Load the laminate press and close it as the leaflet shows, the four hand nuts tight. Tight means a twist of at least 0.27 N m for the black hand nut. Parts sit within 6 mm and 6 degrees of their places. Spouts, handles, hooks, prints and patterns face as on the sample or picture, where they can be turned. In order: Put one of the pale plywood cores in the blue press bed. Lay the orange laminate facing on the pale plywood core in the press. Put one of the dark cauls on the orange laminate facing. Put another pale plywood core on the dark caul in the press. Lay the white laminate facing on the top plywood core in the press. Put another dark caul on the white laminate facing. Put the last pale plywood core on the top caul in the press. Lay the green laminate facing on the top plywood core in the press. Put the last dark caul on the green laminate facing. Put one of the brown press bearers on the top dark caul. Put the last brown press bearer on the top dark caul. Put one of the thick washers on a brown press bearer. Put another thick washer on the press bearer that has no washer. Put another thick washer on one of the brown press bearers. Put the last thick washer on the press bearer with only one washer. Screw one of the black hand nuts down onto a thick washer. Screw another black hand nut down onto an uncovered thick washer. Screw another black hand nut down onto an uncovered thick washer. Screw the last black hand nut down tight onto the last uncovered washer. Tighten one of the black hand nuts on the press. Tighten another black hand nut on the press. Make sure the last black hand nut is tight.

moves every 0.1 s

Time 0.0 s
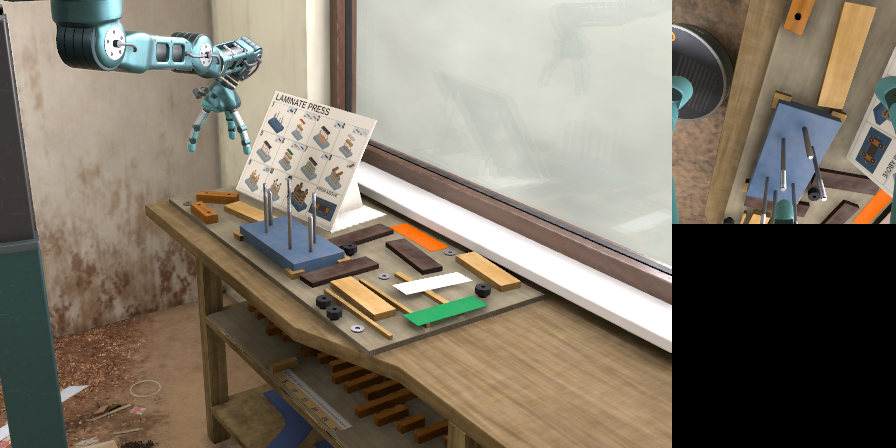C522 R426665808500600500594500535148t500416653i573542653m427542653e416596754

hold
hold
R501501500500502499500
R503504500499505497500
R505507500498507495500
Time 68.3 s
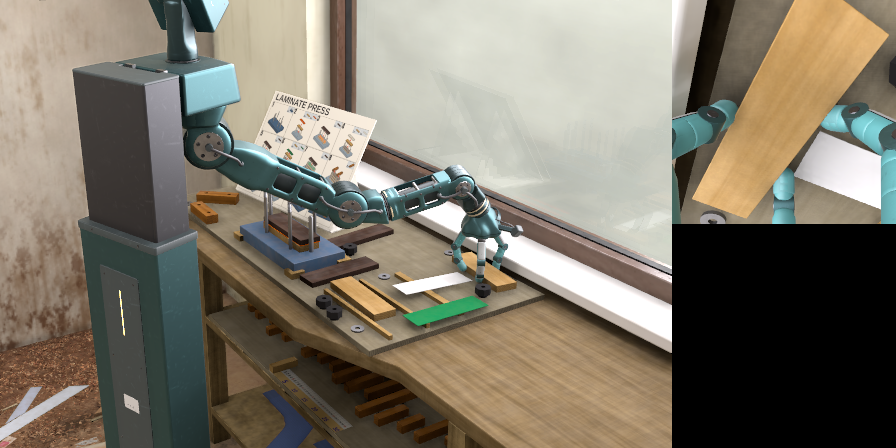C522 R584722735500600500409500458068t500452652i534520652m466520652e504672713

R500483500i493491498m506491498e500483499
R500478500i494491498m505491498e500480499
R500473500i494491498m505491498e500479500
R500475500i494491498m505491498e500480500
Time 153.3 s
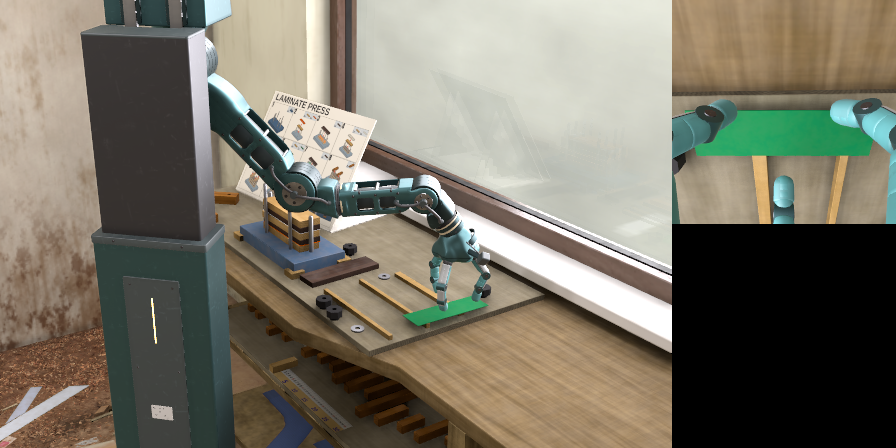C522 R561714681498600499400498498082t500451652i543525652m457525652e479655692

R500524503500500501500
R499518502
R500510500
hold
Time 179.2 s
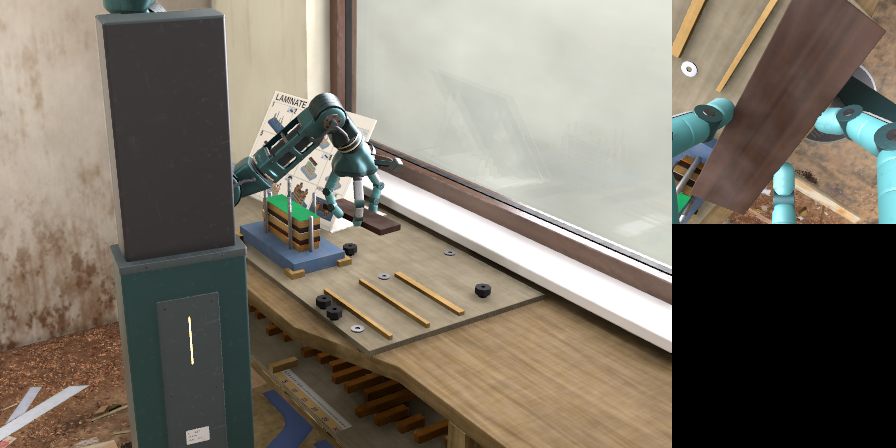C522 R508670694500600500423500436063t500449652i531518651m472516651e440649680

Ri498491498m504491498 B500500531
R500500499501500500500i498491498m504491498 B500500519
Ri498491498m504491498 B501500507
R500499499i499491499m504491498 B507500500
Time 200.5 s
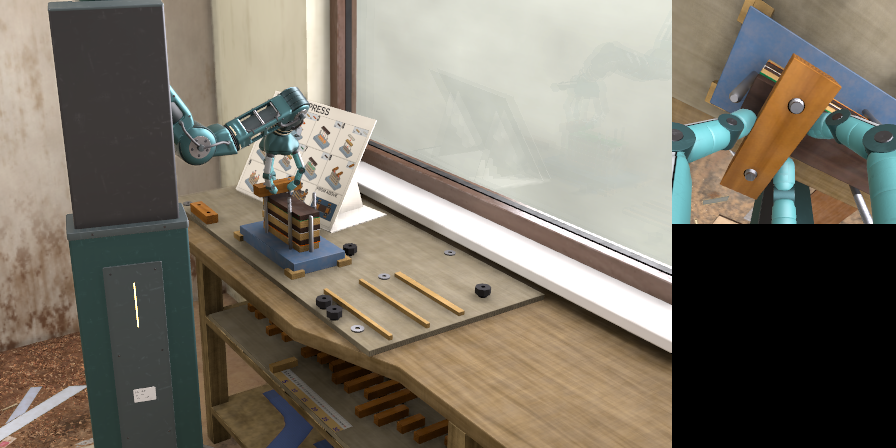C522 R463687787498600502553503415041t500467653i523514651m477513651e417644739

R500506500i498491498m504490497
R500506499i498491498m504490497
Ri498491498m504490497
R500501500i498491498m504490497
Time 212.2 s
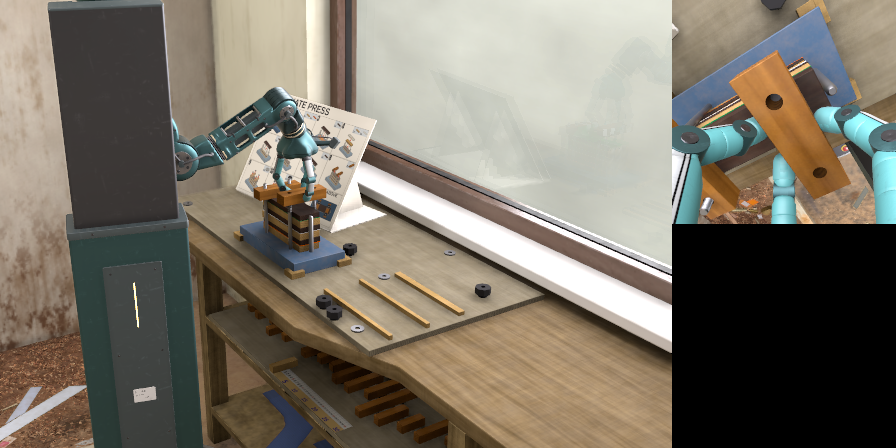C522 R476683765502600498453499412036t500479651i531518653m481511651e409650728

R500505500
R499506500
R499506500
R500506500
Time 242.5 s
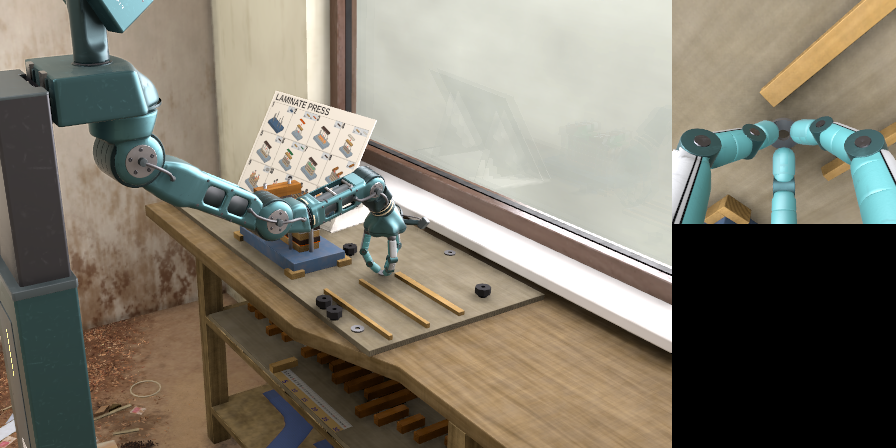C522 R528720734500600500437500423014t500486651i513508651m486508651e463667682

R500481500
R497469503500499500500
R492456506500497500500
R485451510500495500500
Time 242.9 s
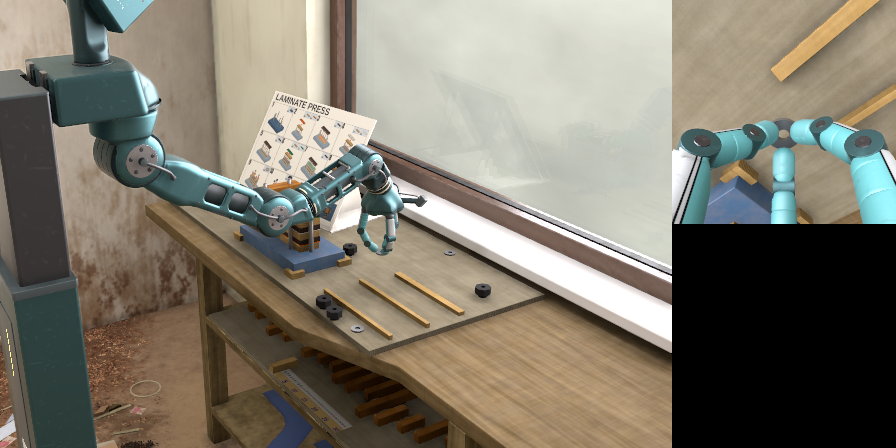C522 R525705736501600500439501421014t500486651i513508651m486508651e463665683

R479454514500494501500
R473459518500492501500
R468464522499490500500
R465469524499489500500
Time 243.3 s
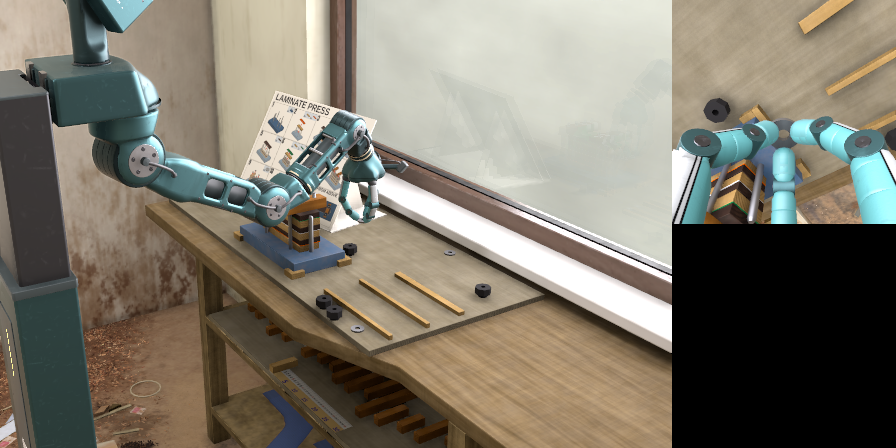C522 R513688744501600500449500414014t500486651i513508651m486508651e461662689

R463472526500489501500
R461475526500488501500
R460478527500488500500
R459482528500487500500
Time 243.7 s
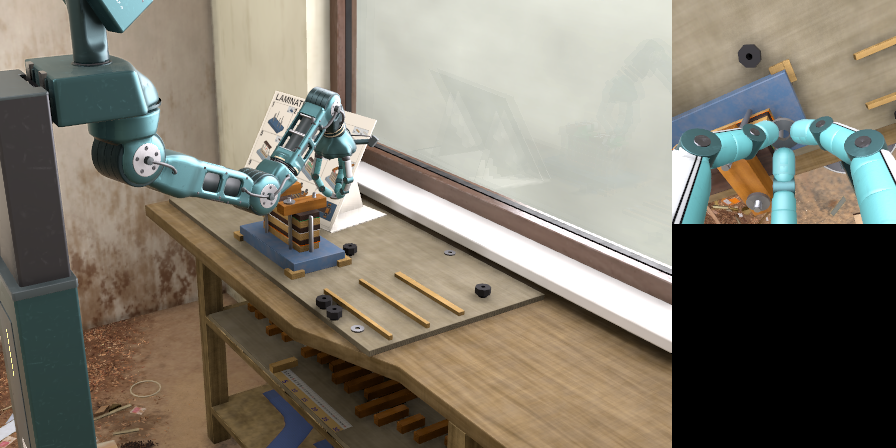C522 R497678755501600500465500406014t500486651i513508651m486508651e455659697

R458485529500487501500
R458488529500487501500
R457490529500487500500
R456493529500487500500
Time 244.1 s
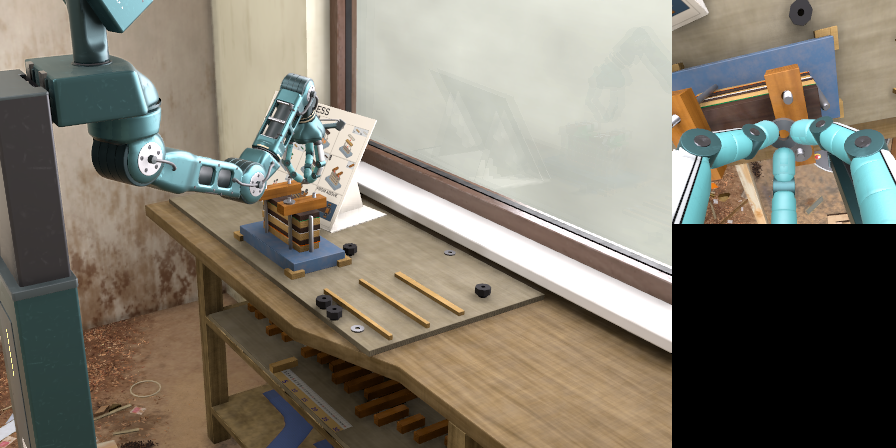C522 R478673768501600500484500401014t500486651i513508651m486508651e448655705

R456495529500487501500
R457499530500487501500
R458503529500487500500
R464506525501489500500
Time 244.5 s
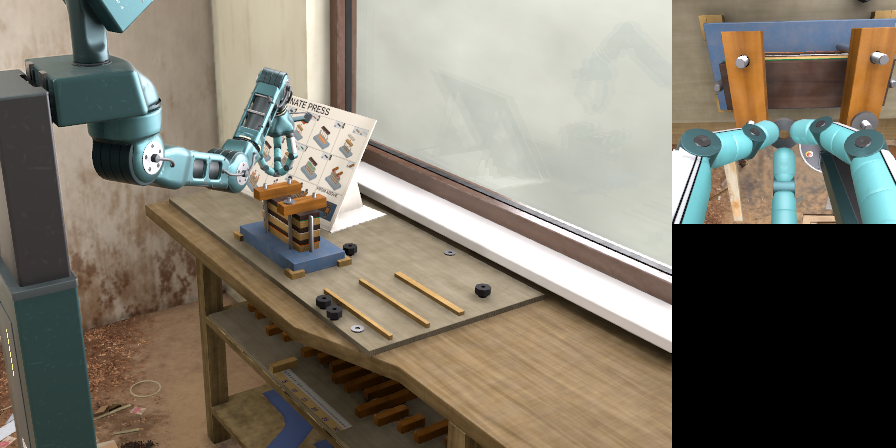C522 R460673780500600499503499400014t500486651i513508651m486508651e439652712

R472508519501491500500
R484510511500495500500
R492509505500498500500
R498506501
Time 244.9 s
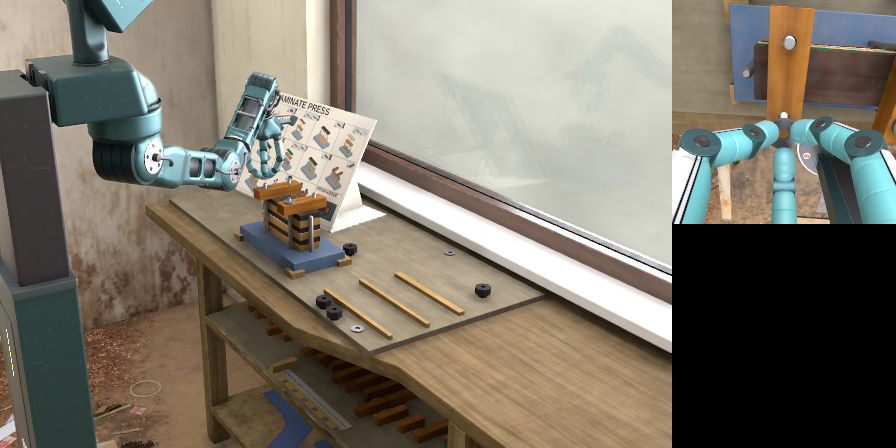C522 R454677784500600499510499400014t500486651i513508651m486508651e434652714

hold
hold
R500500500
R501502500
R501505500
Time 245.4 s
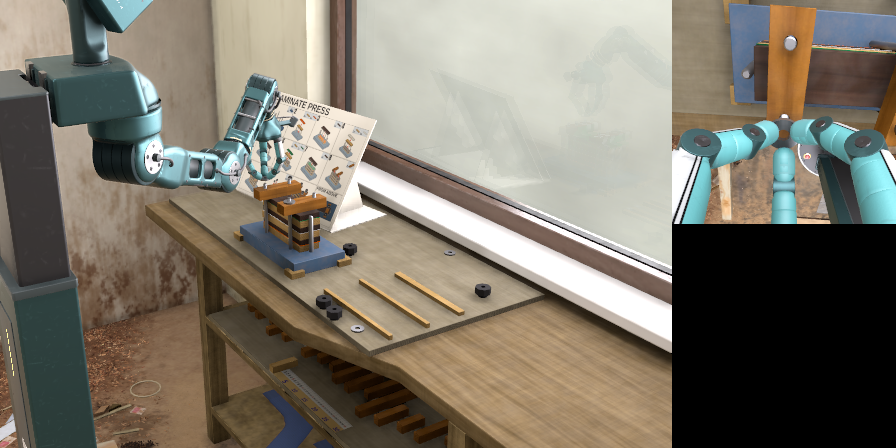C522 R454678784500600500509500400014t500486651i513508651m486508651e434652714

R502506500
R501506500
R500505500
R500506499
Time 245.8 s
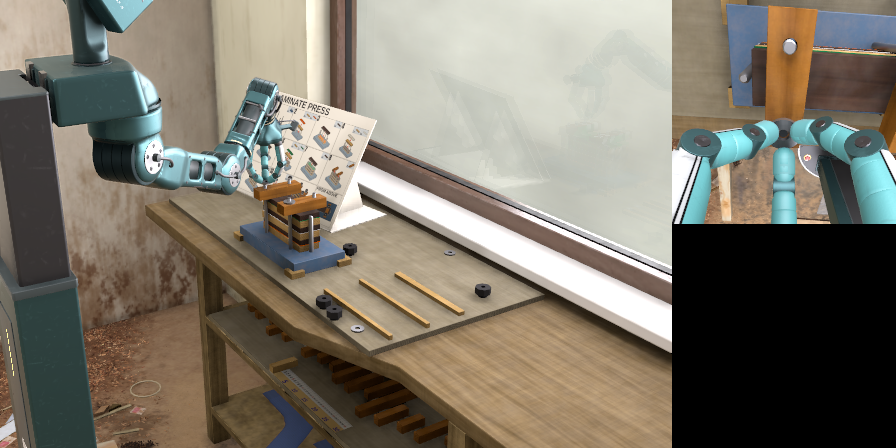C522 R454680785500600500509500400014t500486651i513508651m486508651e434654713

R500506499
R500506500
R500505500
R500504500
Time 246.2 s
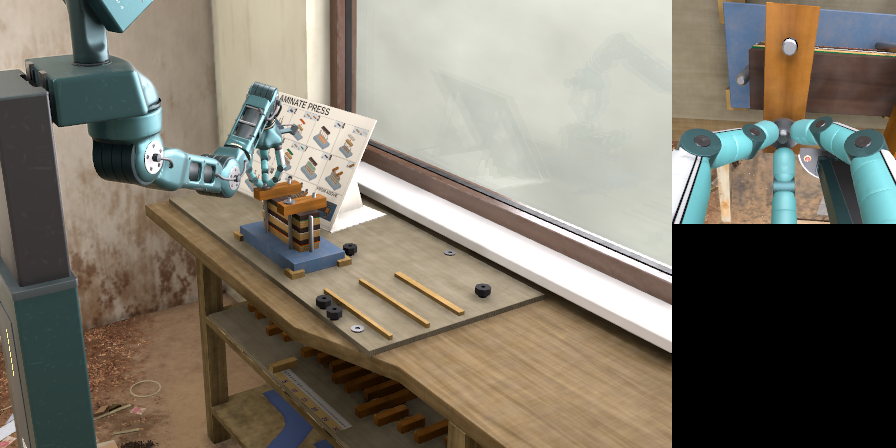C522 R454683784500600500509500400014t500486651i513508651m486508651e434655712

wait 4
R500500500t500502499i496498498m504497498
Rt500499500i500500499m501499500
Rt500495501i503502501m498501501
Rt500494501i505503501m497502501
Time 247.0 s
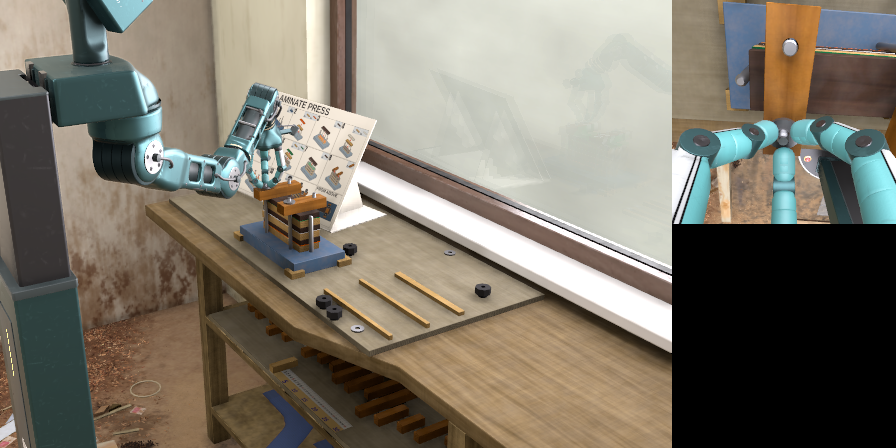C522 R454683784500600500509500400015t500485651i513508651m486508651e434655712

Rm496502501
hold
R500497500
R500493500
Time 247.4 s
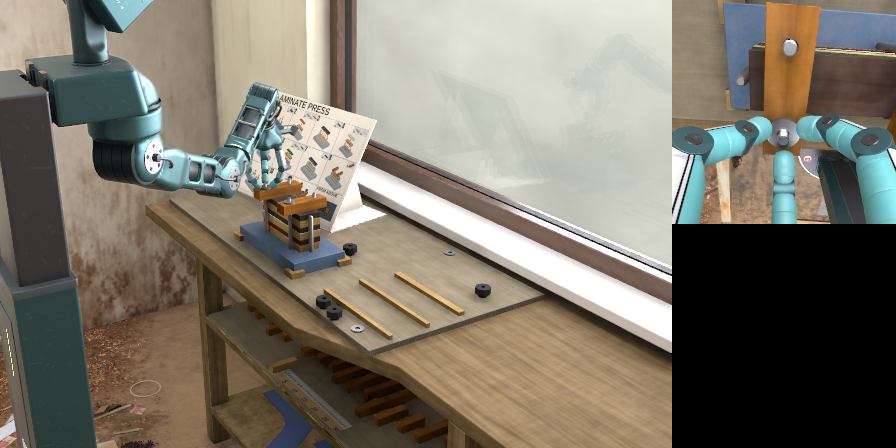C522 R454683784500600500509500400024t500480652i518510652m482510652e434655712

R500489500
R500488500
R508488492500501500500t500497500i502501500m498501500
R522488478500503501500
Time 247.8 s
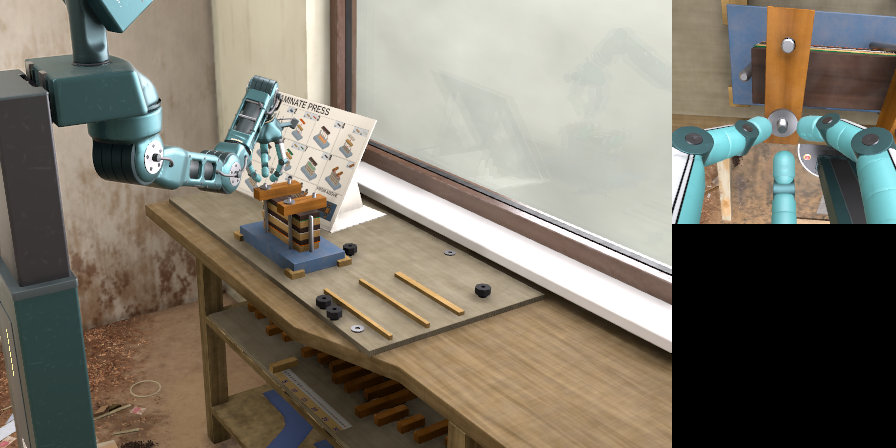C522 R455678783501600500509500400025t500479652i518510652m482511652e435653713

R534491466500505501500
R537496461500506500500
R536501459500506500500
R534503459500506500500
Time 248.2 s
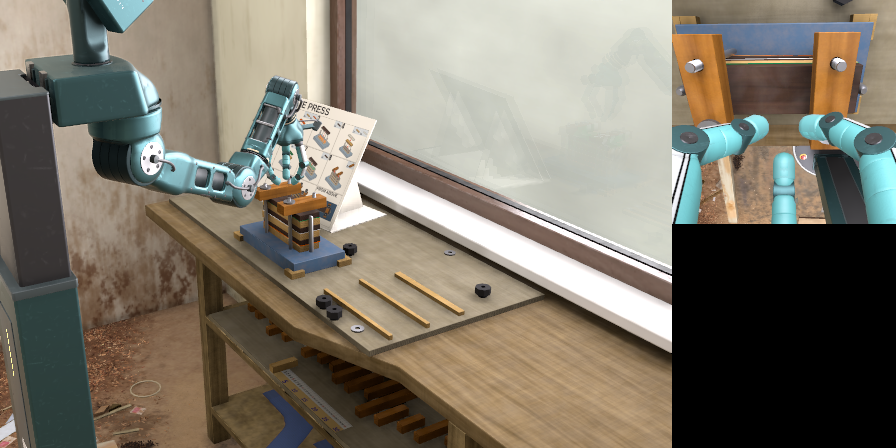C522 R470676768500600501501501400029t500477652i520511652m480511652e443659705

R533504458499506500500
R532505457499505500500
R531506456500505500500
R529507455500505500500
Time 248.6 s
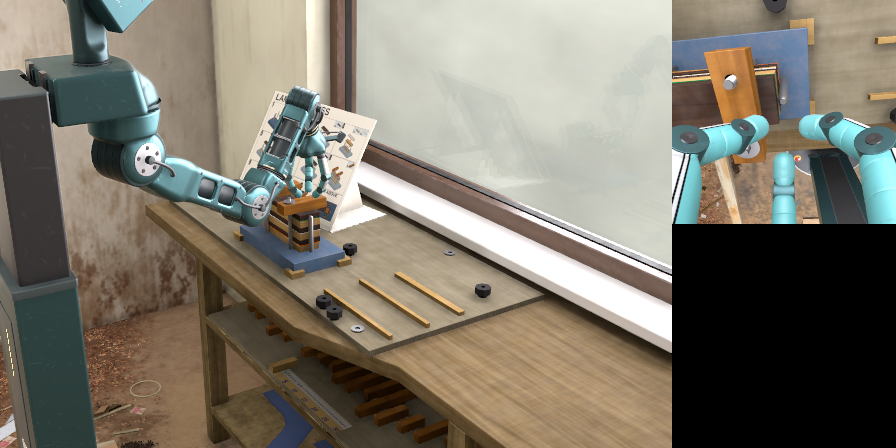C522 R484678750500600501493501400029t500477652i520511652m480511652e451666695

R526508454500504500500
R525509453501504499500
R523510453502504497500
R521511453502503496500
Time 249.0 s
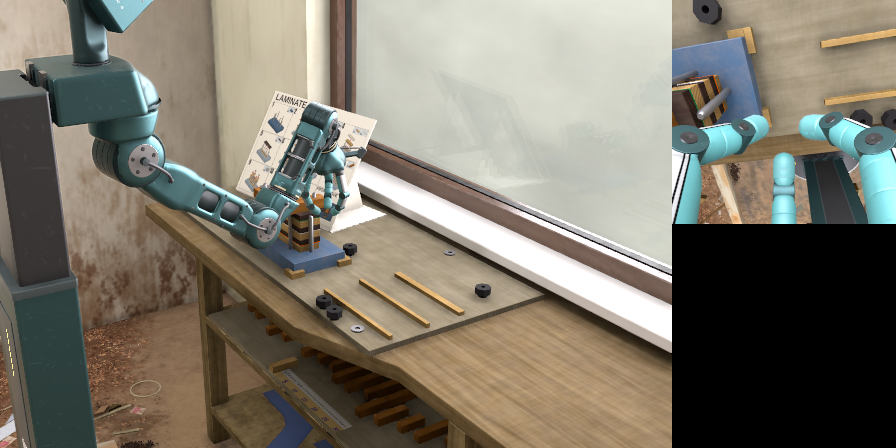C522 R495682730502600503487504401029t500477652i520511652m480511652e456673682

R520512451502502496500
R518513451502502495500
R516514451502501495500
R515515451501500496500
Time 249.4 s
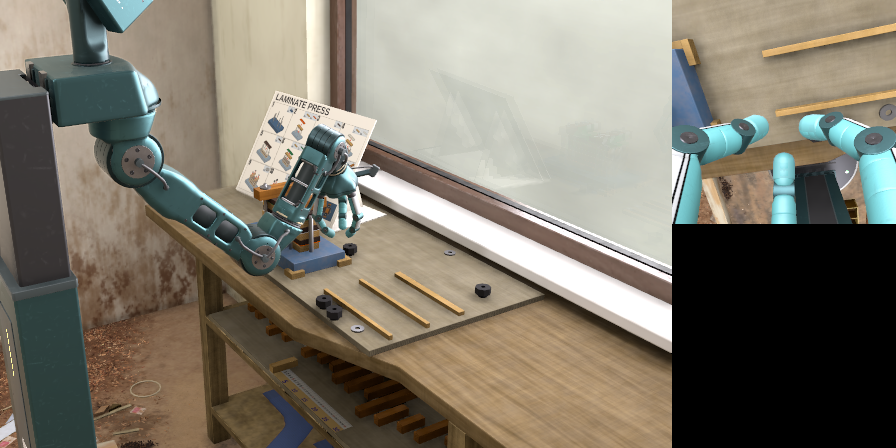C522 R502687709509599507485508402029t500477652i520511652m480511652e457682668

R514517451
R512519452499501498500
R510521452
R508524453498500499500
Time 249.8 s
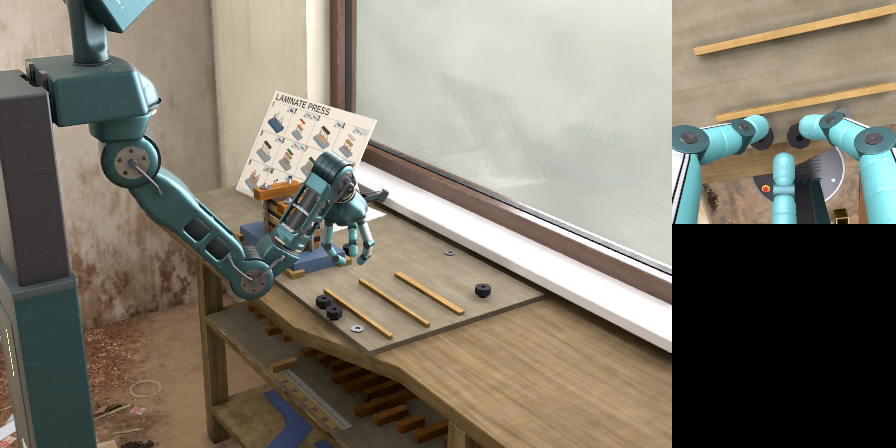C522 R508695688513599507484509402029t500477652i520511652m480511652e455688655

R506528456498500500500
R505534460497500502500
R504533469497500505500
R503527482497500508500
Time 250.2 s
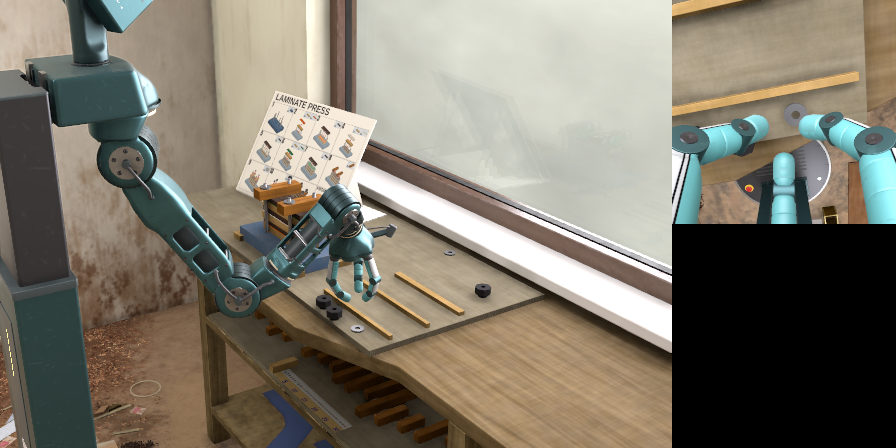C522 R510708671510599504484505401029t500477652i520511652m480511652e450692646

R502519492497500508500
R501513497497500506500
R500508499
R500503500500500501500
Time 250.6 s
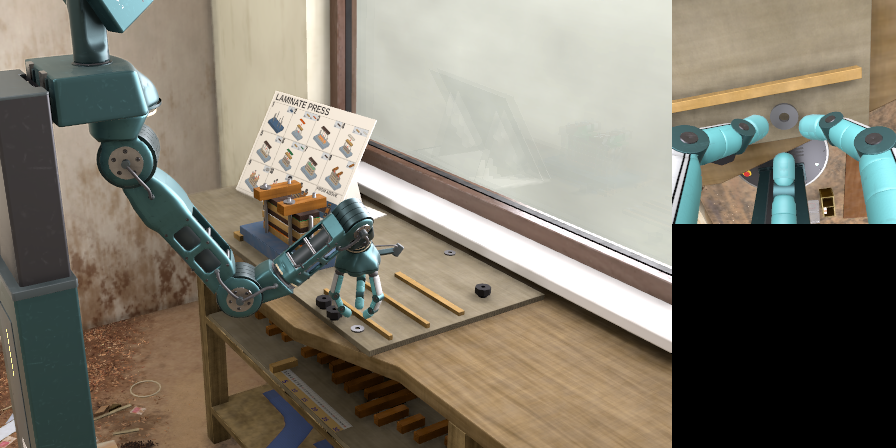C522 R510715669501600500484500401029t500477652i520511652m480511652e451692645

R500500501500500501500
hold
hold
R500512500
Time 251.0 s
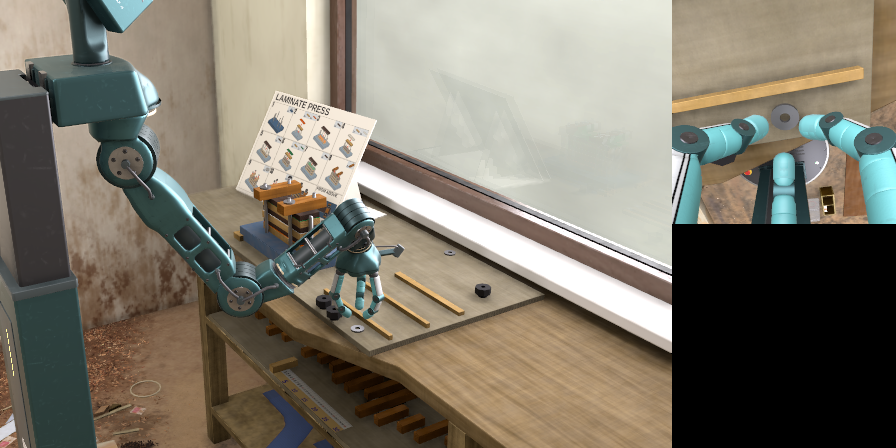C522 R510715669500600500484500401029t500477652i520511652m480511652e452691645

R499523499
R499523499
R500515500
R500508500
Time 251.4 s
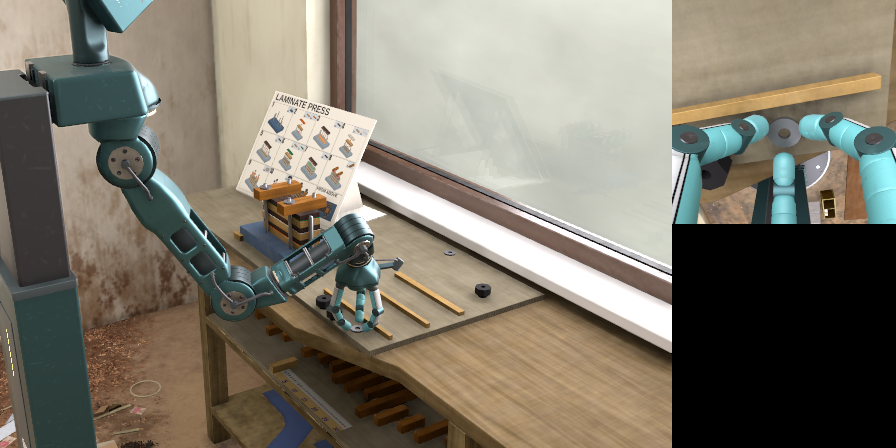C522 R510723669500600500484500401029t500477652i520511652m480511652e448693645

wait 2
R500502500
Rt500502500i498499500m502499500
Rt500504500i496498500m504498500
Rt500504500
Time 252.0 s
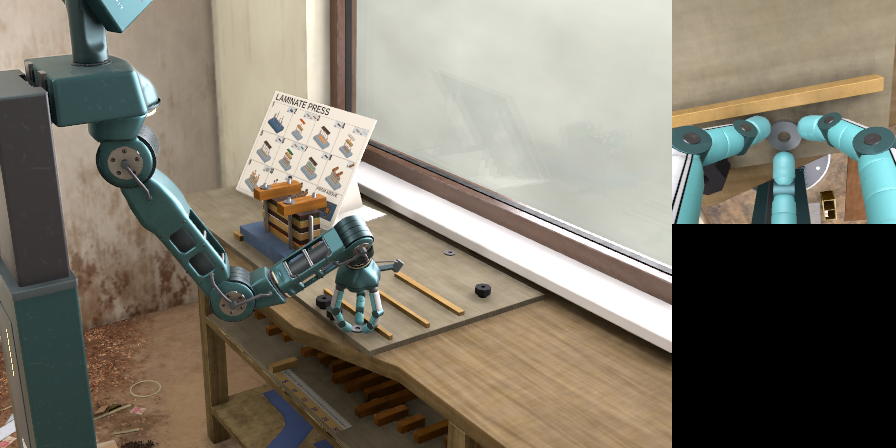C522 R510723669500600500484500401025t500480652i518510652m482510652e448694645

R500502500500500500500t500504500i496498500m504498500
Rt500504500i496498500m504498500
Rt500504500i496498500m504498500
Rt500501499i497499499m502499499
Rt500504497i493496496m506496496
